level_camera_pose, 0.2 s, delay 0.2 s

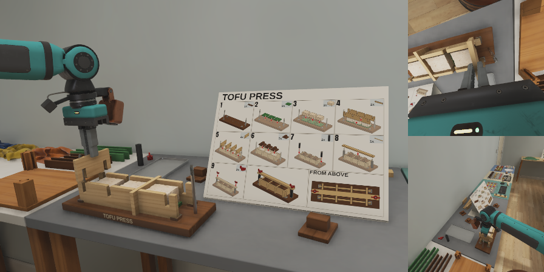R -307 188 755, 0 100 0, -89 0 46, 9. Base. Camera 1185, -2 22 98, 100 7 0
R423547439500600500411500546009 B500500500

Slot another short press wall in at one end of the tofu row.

R423549439501600500411501545000
